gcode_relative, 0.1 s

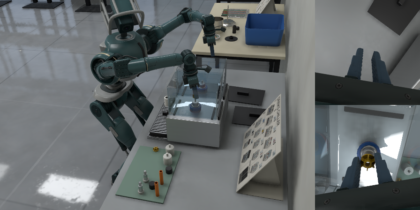R 552 -153 251, 14 9 -99, 57 -82 1, 27. L 432 328 243, 13 4 -99, 49 -87 3, 18. Base. Camera 1195 -1469 1158, -46 70 -55, 85 51 -7

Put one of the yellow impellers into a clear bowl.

T1 G91 G1 X0.3 Y0.3 Z-2.2 A0.0 B0.0 C0.0 S0.0
